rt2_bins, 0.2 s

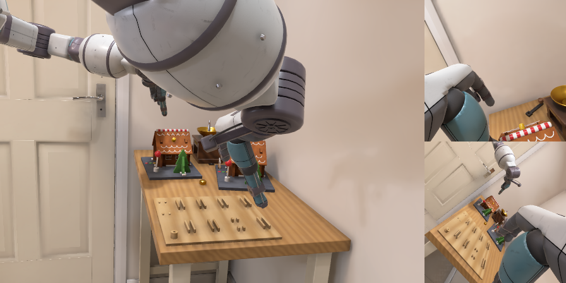R 635 -260 260, 33 34 -88, -12 94 32, 119, tips 21 -14 152, 30 130 154, 6 130 155. L 620 620 252, 27 29 -92, 7 -96 -29, 45, tips 21 -13 152, 21 -103 153, 9 -54 92. Base. Camera 371 -930 480, 28 93 -22, 96 -27 6

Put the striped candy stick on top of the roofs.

1 128 128 128 128 128 128 0 128 128 128 128 128 128 128 128 128 128 128 128 128 128 128 159 128 128 128 128 128 128 128 128 128 128 128 128
